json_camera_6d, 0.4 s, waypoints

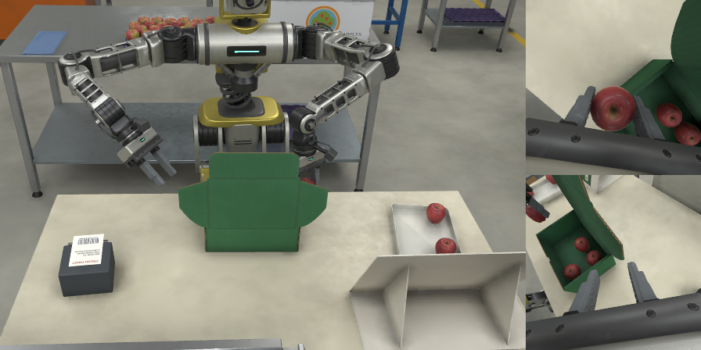R -248 3 1455, 63 76 16, -42 51 -75, 42. L 121 44 1585, 7 88 46, -79 34 -52, 52. Base. Camera 1062, 3 -82 -57
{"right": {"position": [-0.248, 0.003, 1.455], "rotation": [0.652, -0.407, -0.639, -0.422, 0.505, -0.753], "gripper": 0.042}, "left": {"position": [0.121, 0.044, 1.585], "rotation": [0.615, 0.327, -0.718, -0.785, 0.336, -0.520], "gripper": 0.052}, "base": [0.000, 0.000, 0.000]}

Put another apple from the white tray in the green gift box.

{"right": {"position": [-0.248, 0.003, 1.454], "rotation": [0.652, -0.408, -0.639, -0.422, 0.505, -0.753], "gripper": 0.042}, "left": {"position": [-0.002, 0.042, 1.594], "rotation": [0.571, 0.380, -0.727, -0.820, 0.306, -0.484], "gripper": 0.047}, "base": [0.000, 0.000, 0.000]}
